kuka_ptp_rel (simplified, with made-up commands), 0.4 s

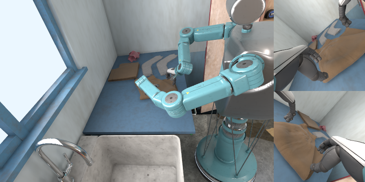R joints 93 4 -109 105 55 -114 146, 442 -59 944, 15 -15 -98, 70 -68 21, 51, tips 15 14 124, 21 80 125, 4 80 125. L joints 75 30 -79 74 93 -39 -28, 598 64 932, 11 -19 -98, -48 85 -22, 49, tips 15 -15 125, 21 -79 125, 4 -80 126. Torso joints 327. Base. Camera 192 878 1634, 40 -69 -61, -91 -38 -17

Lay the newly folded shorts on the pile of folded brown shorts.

R: PTP_REL {A1 -2.79, A2 -5.20, A3 -1.36, A4 -8.92, A5 2.10, A6 -0.09, A7 3.87}
R: GRIP(51.8)
L: PTP_REL {A1 -1.55, A2 -1.48, A3 0.34, A4 -2.45, A5 0.85, A6 0.61, A7 -2.90}
L: GRIP(49.6)
SET_torso({t1 1.0})
